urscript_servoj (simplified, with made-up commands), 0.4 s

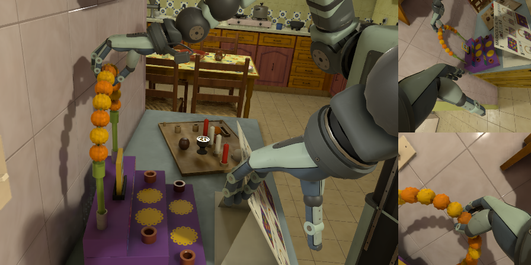R joints 149 -8 -3 104 12 17 18, 642 -244 412, 45 -15 -88, 85 -22 47, 19, tips 12 24 104, 18 54 105, 4 57 105, -10 54 102. L joints 141 31 19 85 -1 -52 -79, 545 205 377, 0 -1 -100, -28 96 -1, 81, tips 13 10 103, 18 -89 104, 3 -89 105, -11 -90 102. Torso joints 822. Base. Camera 770 446 614, -41 -81 -41, -91 41 8
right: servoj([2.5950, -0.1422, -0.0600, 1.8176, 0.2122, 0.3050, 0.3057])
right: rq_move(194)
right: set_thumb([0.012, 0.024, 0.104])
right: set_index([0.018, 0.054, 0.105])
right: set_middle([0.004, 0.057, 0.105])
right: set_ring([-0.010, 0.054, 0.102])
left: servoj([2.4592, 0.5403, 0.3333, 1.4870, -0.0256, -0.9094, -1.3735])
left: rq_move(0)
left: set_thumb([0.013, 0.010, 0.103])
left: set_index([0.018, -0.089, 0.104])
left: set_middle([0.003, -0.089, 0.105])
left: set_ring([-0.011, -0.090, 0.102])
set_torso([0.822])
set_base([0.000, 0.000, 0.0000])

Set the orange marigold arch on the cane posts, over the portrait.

right: servoj([2.5961, -0.1425, -0.0595, 1.8208, 0.2130, 0.3078, 0.3071])
right: rq_move(255)
right: set_thumb([0.013, 0.041, 0.098])
right: set_index([0.017, 0.042, 0.101])
right: set_middle([0.004, 0.049, 0.103])
right: set_ring([-0.010, 0.051, 0.101])
left: servoj([2.4625, 0.5414, 0.3322, 1.4904, -0.0251, -0.9089, -1.3739])
set_base([0.000, 0.000, 0.0003])
